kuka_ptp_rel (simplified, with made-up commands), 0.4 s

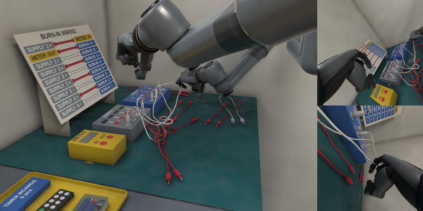R joints 10 66 -60 117 -21 -96 76, 448 -389 72, 3 -73 -69, 92 -24 30, 11, tips 18 27 108, 26 66 108, 6 44 75, -13 41 67. L joints 34 92 -55 137 25 -13 56, 503 118 260, 30 -33 -90, -63 64 -45, 7, tips 17 -30 108, 25 -63 109, 6 -44 75, -13 -40 66. Torso joints 702. Base. Camera 253 762 424, 26 -90 -35, -96 -28 0

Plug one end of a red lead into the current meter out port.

R: PTP_REL {A1 1.92, A2 -2.47, A3 1.39, A4 6.16, A5 1.91, A6 -2.20, A7 -4.77}
R: GRIP(18.0)
R: SET_thumb({thumb_x 0.0, thumb_y -1.0, thumb_z 0.0})
R: SET_index({index_x -0.2, index_y 1.1, index_z 0.1})
L: PTP_REL {A1 0.02, A2 -0.01, A3 0.01, A4 0.04, A5 -0.01, A6 -0.06, A7 0.01}
L: GRIP(7.5)
